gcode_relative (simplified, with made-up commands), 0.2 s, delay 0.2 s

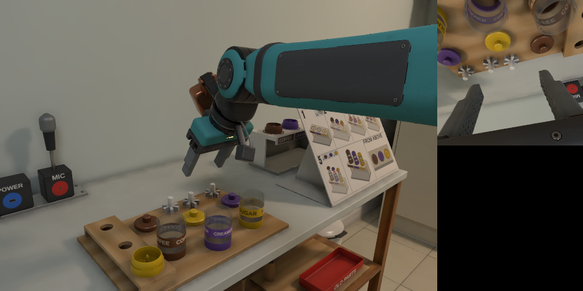R 489 -203 1001, 51 -17 -84, 31 95 -1, 68. Camera 114 316 1249, 52 -79 -31, -83 -56 2

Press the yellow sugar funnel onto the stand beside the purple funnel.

G91 G1 X-8.8 Y41.6 Z-12.0 A-0.4 B0.2 C3.2 S68.4
